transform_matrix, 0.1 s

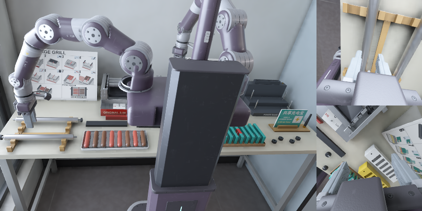R 474 -74 1100, 1 0 -100, 87 -50 1, 94. L 170 645 927, 1 0 -100, 100 1 1, 33. Base. Camera -726 242 1610, 83 -16 -53, -12 -99 10
right matrix: 0.499 0.867 0.009 0.474 0.867 -0.499 -0.001 -0.074 0.003 0.008 -1.000 1.100; gripper: 0.094
left matrix: -0.008 1.000 0.010 0.170 1.000 0.008 -0.002 0.645 -0.002 0.010 -1.000 0.927; gripper: 0.033
base: 0.000 0.000 0.000

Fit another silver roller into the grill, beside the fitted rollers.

right matrix: 0.499 0.867 0.008 0.475 0.867 -0.499 -0.001 -0.075 0.003 0.008 -1.000 1.100
left matrix: -0.006 1.000 0.001 0.162 1.000 0.006 -0.004 0.654 -0.004 0.001 -1.000 0.925
